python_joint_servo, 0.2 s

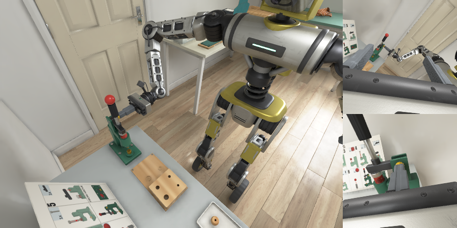R joints 61 70 -115 108 -59 -66 -41, 482 -345 199, 100 -2 0, -2 -100 0, 0. L joints 31 37 25 118 -61 89 2, 356 226 530, 25 -97 -7, -88 -25 41, 110. Torso joints 460. Camera 684 158 700, -50 -50 -71, -70 71 -1
right.servo_j([1.057, 1.221, -2.012, 1.894, -1.032, -1.158, -0.714])
right.gripper.move(0.000)
left.servo_j([0.539, 0.649, 0.436, 2.057, -1.064, 1.556, 0.040])
left.gripper.move(0.110)
torso.move(0.460)

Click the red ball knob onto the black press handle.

right.servo_j([1.048, 1.240, -2.008, 1.920, -1.043, -1.169, -0.723])
left.servo_j([0.539, 0.649, 0.438, 2.058, -1.063, 1.556, 0.041])
